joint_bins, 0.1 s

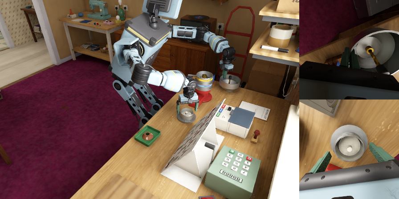R joints 126 54 -117 102 91 -70 100, 502 -316 819, -1 0 -100, -80 -60 1, 110. L joints 115 25 -100 63 93 -79 84, 637 209 831, 0 0 -100, 73 -69 0, 4. Torso joints 389. Base. Camera 790 -1384 1687, -38 72 -58, 90 44 -3

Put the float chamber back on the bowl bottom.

126 127 128 127 126 130 128 255 128 128 128 128 128 128 128 0 128 128 128 128
